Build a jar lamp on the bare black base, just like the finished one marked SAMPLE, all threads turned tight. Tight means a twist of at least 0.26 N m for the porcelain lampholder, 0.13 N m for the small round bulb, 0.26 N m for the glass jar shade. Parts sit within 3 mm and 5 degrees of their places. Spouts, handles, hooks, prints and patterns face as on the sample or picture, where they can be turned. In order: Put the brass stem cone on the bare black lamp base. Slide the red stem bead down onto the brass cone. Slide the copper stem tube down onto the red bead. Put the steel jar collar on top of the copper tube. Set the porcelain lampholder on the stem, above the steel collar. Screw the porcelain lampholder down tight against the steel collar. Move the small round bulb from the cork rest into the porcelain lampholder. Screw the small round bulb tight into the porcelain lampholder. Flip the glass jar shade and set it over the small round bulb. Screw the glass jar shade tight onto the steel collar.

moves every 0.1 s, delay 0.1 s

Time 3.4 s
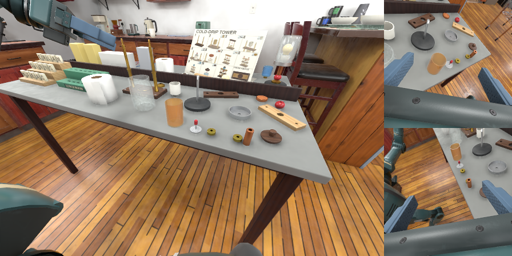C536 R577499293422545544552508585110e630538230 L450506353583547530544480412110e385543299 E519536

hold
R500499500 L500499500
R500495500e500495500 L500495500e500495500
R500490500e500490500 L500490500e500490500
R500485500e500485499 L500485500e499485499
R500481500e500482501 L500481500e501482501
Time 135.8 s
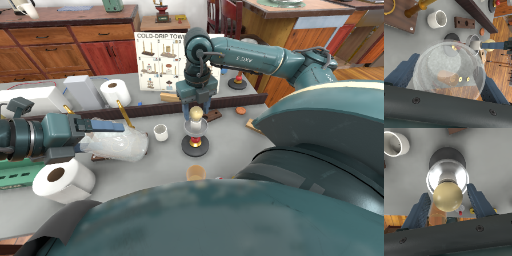C550 R501582337500600500586500551062e575542339 L446569304551567553575434511092e385570220 E462550

R499475499499487501540 L491481503505496482500e501507482
R494467498496498505540 L490480503505495482500
R489465497492502510540 L490481503505495482500
R486470495490503513536 L490481504505495482500
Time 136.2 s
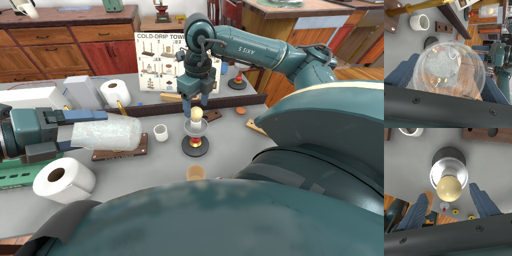C550 R500574337498600498568503573074e574540340 L442561306562549561555417510092e385573213 E462550

R485476495489503515500 L490481504505495482500
R484482494488503515500 L490480504505495482500
R483484494488503515500 L490480503505495482500
R483485494489503515500 L489480504505495482500
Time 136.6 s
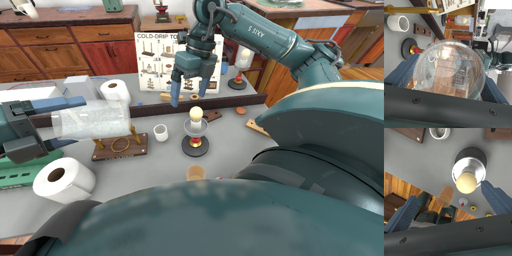C550 R494563335477596483568528568110e576538339 L438553308567528569532405507092e388578208 E462550

R483486494489503515500 L489480504505495482500
R482487493488502515500 L490482503505496484500
R481488493488502515500 L491485502504496486500
R481489493488503515500 L494491501
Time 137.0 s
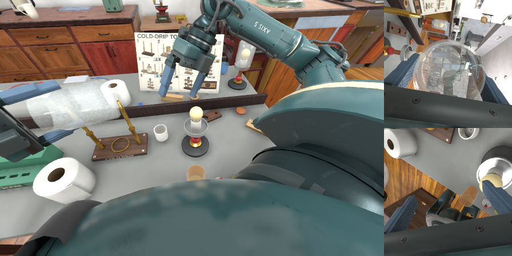C550 R486557332457585469561553559110e579539337 L433546309566507575507400502092e392583206 E462550

R481490492488503515500 L498496500501499497500
R481491492488503515500
R480491492489502515500
R480491492489502514500
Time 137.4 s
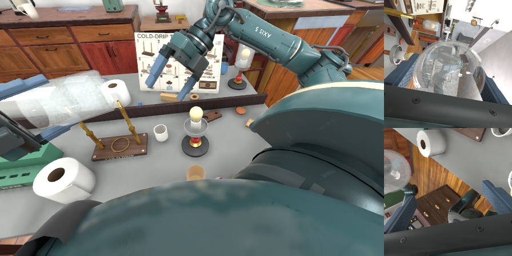C550 R478553329439567458550574546110e581541336 L432543310564501576501400501092e393584205 E462550

R480491492488503514500
R481492492488503515500e503506497
R482492493488503515500
R482492493488503515500
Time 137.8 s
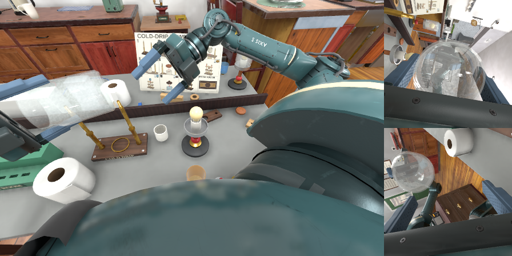C550 R470549326426546451535589530110e581544335 L432543310565501576501400501092e393584205 E462550

R481492494488503515500
R482493494488503515500
R483493494488503514500
R485493495489503513500
